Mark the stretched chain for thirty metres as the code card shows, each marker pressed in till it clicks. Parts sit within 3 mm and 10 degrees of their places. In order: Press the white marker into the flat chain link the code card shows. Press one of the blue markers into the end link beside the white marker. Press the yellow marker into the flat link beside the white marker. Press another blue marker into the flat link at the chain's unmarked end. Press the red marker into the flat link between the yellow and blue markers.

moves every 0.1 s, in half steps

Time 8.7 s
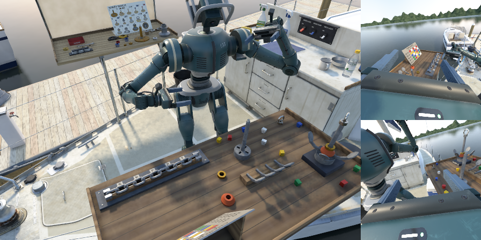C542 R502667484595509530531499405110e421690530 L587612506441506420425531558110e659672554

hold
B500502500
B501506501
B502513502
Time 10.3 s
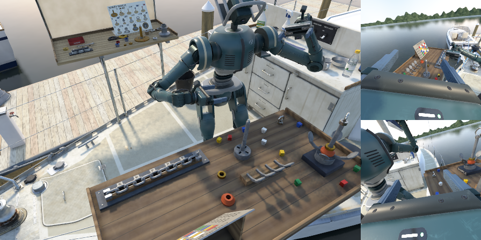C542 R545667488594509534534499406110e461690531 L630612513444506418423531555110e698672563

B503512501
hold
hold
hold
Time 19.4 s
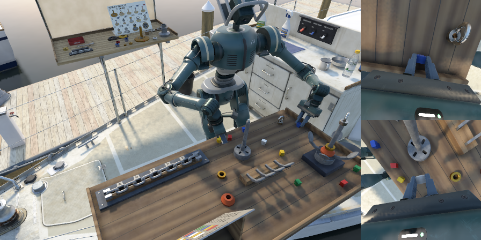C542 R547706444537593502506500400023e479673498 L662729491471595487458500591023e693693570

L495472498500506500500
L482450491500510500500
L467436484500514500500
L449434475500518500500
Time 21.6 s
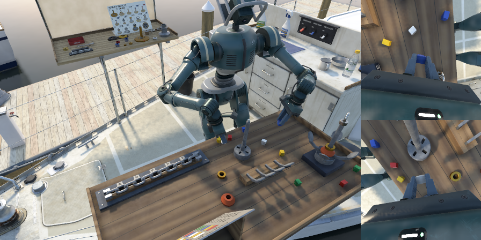C542 R546706444537593502506500400023e478673498 L622706472467594498495500600023e674680534

B497490504
B497487506
B496484507
B496482507
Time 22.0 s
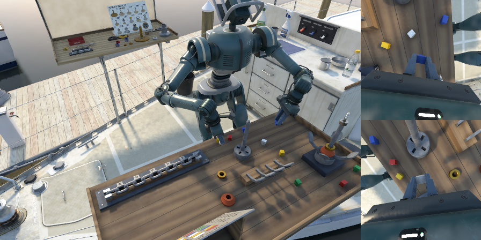C542 R543706443537593503508500400023e475673496 L619706472467594497493500600023e670680536

B495480508
B495478509
B494475511
B493473512
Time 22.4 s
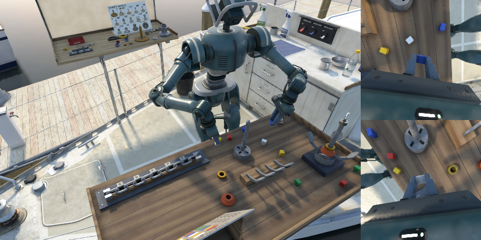C542 R537706441537593504510500401023e468673493 L612706473467594497491500600023e662680537

B493471512
B492470513
B492468513
B492466514
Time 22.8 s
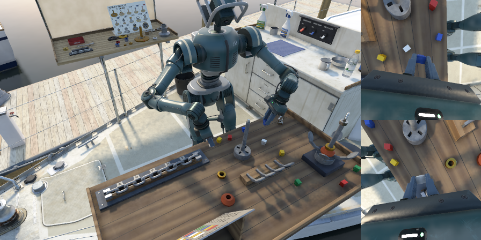C542 R530706439537593505514500401023e458673488 L604706473468594495487500599023e651680540

B492464515
B491463516
B491462516
B491461516
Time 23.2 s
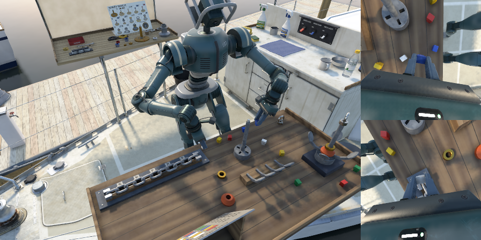C542 R520706436536593507518500402023e447673481 L593706473468594494482500598023e637680542

B490460517
B490459517
B490459517
B490458517
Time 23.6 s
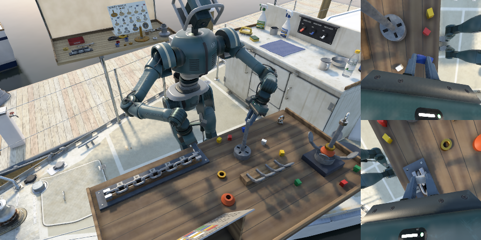C542 R510706432536593509523500403023e435673473 L581706473468594492477500597023e621680543

B490458518
B490458518
B490459518
B490459517
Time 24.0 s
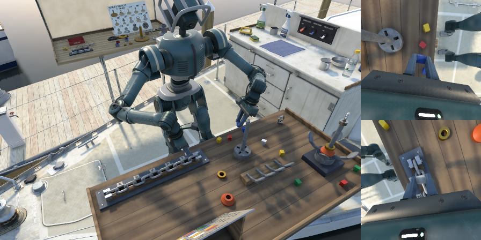C542 R500706427536593511528500404023e423673465 L569706472469594491472500596023e605680545

B491459517
B491460517
B491461517
B490461516
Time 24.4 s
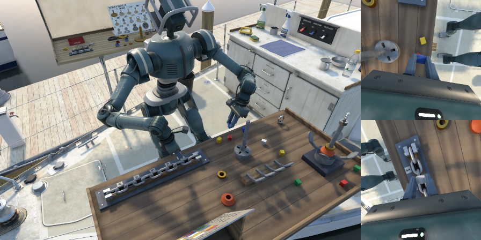C542 R491706422535593512533500406023e412673456 L557706470469594489468500595023e590680545

B491462515
B491464515
B492466515
B492467514
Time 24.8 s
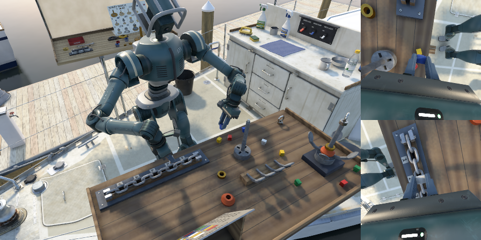C542 R483706417534593514537500407023e402673447 L547706468470594488464500593023e576680544

B493468513
B493470512
B493473512
B493475511
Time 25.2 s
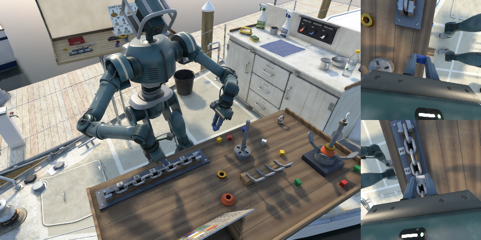C542 R476706413534593515541500409023e394673440 L538706466470595487460500592023e565680543

B494477510
B495479509
B496481508
B496484507
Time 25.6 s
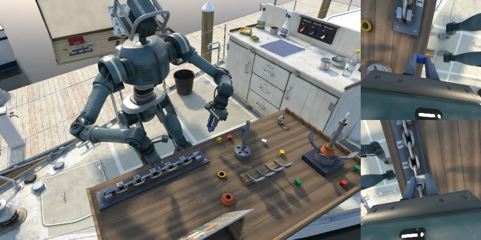C542 R472706410533593516543500410023e389673435 L532706465471594486458500591023e557680542

B497486506
B497489504
B498491503
B498494502
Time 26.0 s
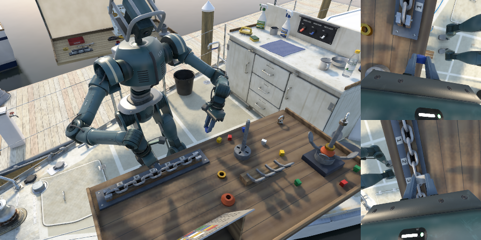C542 R469706408533593517544500410023e386673432 L528706463471595485456500590023e552680541

hold
hold
hold
hold
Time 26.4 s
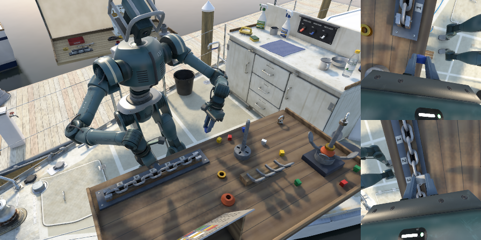C542 R469706408533593517544500410023e385673431 L528706464471594485456500590023e552680541

hold
R531492529
R560490559
R569514568500502500500
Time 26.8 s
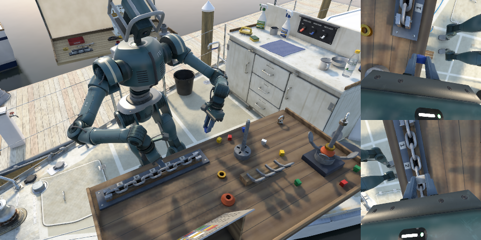C542 R474705413533593517544500410023e389674431 L528706463471595485456500590023e552680541

R557542554
R533544533
R511528512499500498500
R501512502
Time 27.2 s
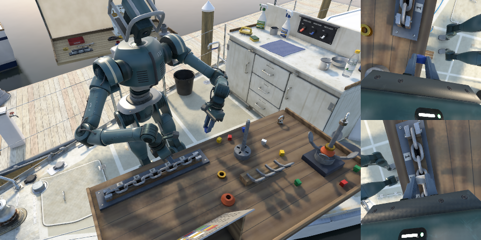C542 R482712421533593516543500410023e394679432 L528706463471594485456500590023e552680541

hold
hold
R502514499
R503528501
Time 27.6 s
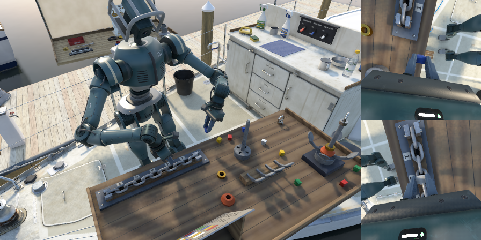C542 R482714421534593516543500410023e393679432 L528706463471594485456500590023e552680541

R503534501
R500532500
R500528500
R500526500
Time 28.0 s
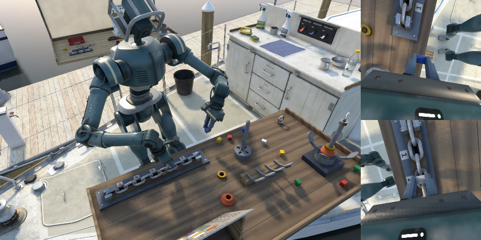C542 R483720421534593516543500410023e393682433 L528706463471594485456500590023e552680541

R500524500
R501526502
R501536502
R501546502
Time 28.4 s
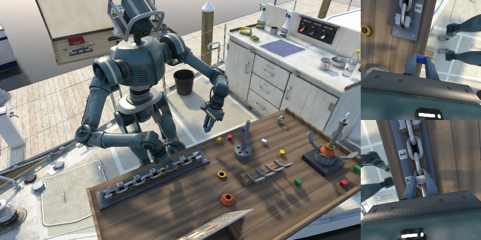C542 R483722421535592515543499410023e393682434 L528706464471594485456501590023e552680541

R501546502
hold
hold
R501520502
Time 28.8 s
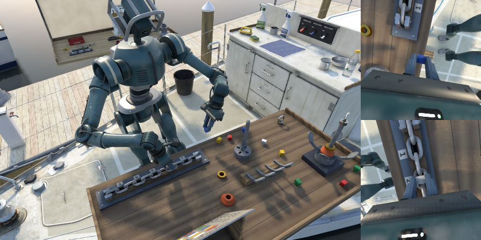C542 R483722420536592516543499410023e392682434 L528706464471594485456501590023e552680541

R501500502
R501496502
R501494502
hold
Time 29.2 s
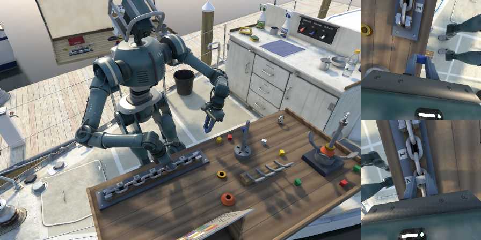C542 R483722421534593516543500410023e393682433 L528706463471594485456500590023e552680541

hold
R501494502501500502519
hold
hold
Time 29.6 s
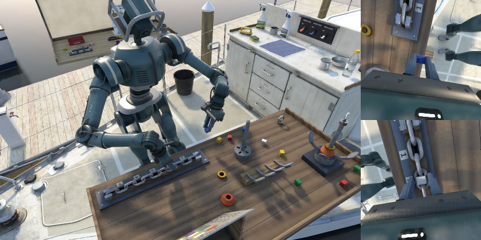C542 R483721421534593516543500410040e393682433 L528706464471594485456500590023e552680541

hold
hold
hold
R500494500500500500504 L493498490
R500484500 L481496476
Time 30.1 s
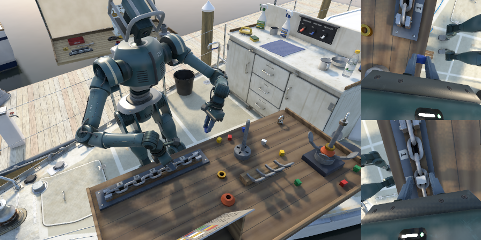C542 R483721421533593516543500410043e393682433 L528706463471594485456500590023e551680541

R496466500499506498500 L462494452
R492452502499514498500 L447492433
R487446505500522500500 L437492422
R483446507500530500500 L435492419
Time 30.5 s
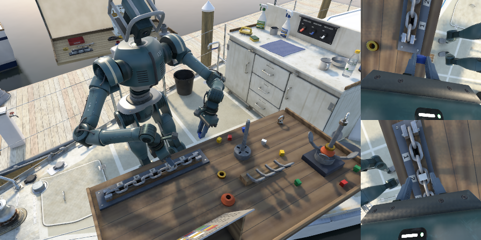C542 R481712421535593513535500406046e391679432 L517704450470594486456500590023e544676528

R480446508502534499500 L435500419
R476448510502536499500 L436506420
R472450510501536497500 L443520430499500498500
R470452511499536498500 L455530444
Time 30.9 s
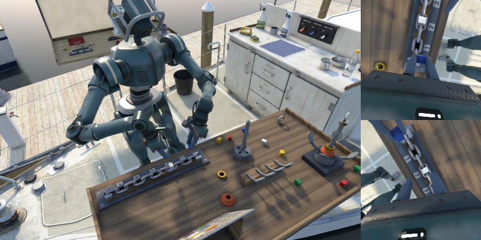C542 R476701423539592504510500400046e385675432 L504706434470595486457499590023e530670514

R472458510500536500500 L473536465
R475464508502534499500 L488532481
R481474507501530497500 L497522495498500501500
R487482505500524500500 L499512498
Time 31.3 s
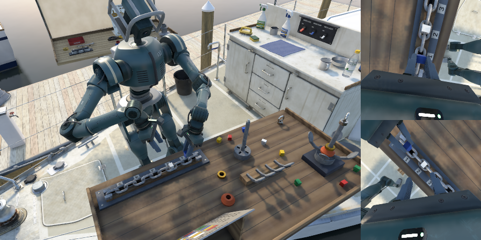C542 R471693425539592494485500401046e380671432 L500712429471595486457500590023e524670511

R492492502500514500500
R496496500500506500500
hold
hold
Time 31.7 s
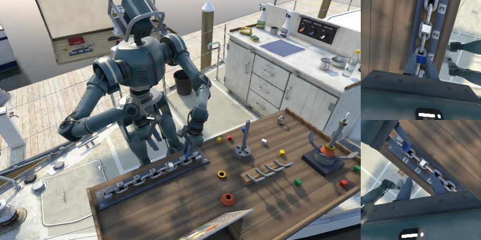C542 R470692425539592491478500402046e379671432 L500713429471594486457500590023e524670511

hold
L498512501500498500500
L496524502
L498530501500498500500
L500530500
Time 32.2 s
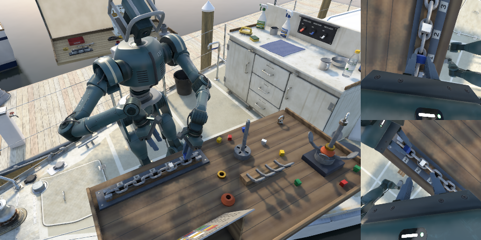C542 R470692425538592491479500402046e379671432 L500717429471594485455500590023e524672511

L500528500
L500526500
L500526500
L500526500e489516501
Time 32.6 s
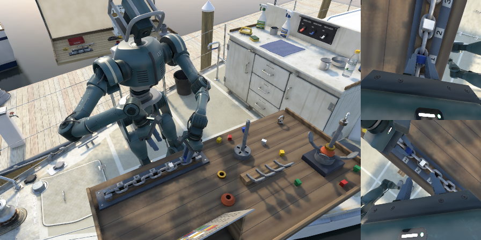C542 R470692425539592491479500402046e379671432 L500722429471594485455500589023e523674512

L500528500
L500538500
L500540500
R503502496
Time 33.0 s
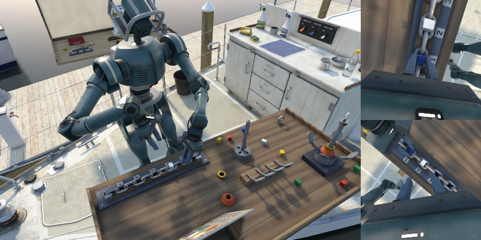C542 R470692426539592491479500402046e379671432 L500723429471594484455501589023e522675512

hold
hold
L500518500
L500500500
L500496500
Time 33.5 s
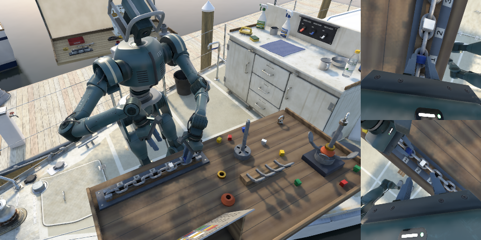C542 R470692425538592492479500402046e379671432 L500723429471594485455500589023e523675512

hold
hold
hold
L500496500502500499519
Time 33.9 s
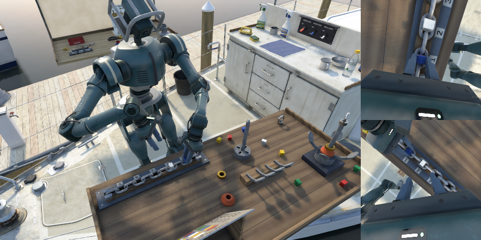C542 R470692425539592491479500402046e379671432 L500723429471594485455500589024e523675512

hold
hold
L501500502500500500500
hold
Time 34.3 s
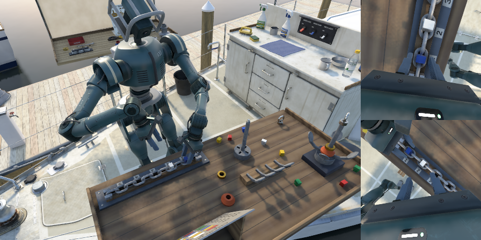C542 R470692426539592492479500402046e379671432 L500722429471595485455500589042e523675512

L500502500
hold
hold
hold
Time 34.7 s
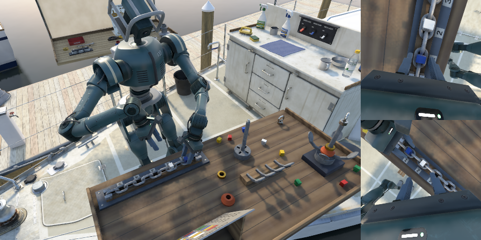C542 R470692426539592491479500402046e379671432 L500722429471595485455500589042e523675512

R512502505500504500500 L505486504500500500504
R527506513500508500500 L513472511
R553510529500510500500 L540462529500494500500
R573514541500514500500 L567460546501486502500
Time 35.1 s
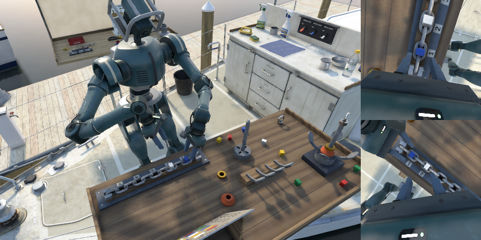C542 R477694429538592490473500404046e386673431 L505716433471595484453500588046e527674514

R588516549499516498500 L587466559499474503500
R591518550499516498500 L591474563497466504500
R591518550499516498500 L592482565497462504500e566528579
R591520550499516498500 L594484564499460503500
